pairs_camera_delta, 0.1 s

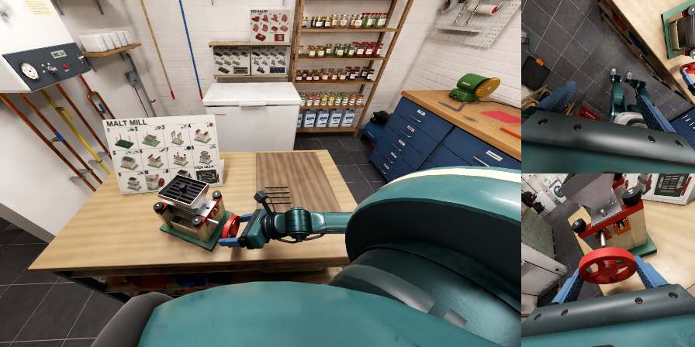R -87 170 521, -85 24 47, 34 -43 84, 87. L -372 143 135, 0 73 68, 85 -36 39, 110. Base. Head -32 43. Camera 565, 0 -73 -68

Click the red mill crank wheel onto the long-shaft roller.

R: position x=-7 y=-3 z=+2 rotation rx=-0.4 ry=-0.5 rz=+0.4 grip=-10 | L: position x=+0 y=+0 z=+0 | base forward=+0 left=+0 turn_left=+0.0 | head pan=+0.2 tilt=+0.0
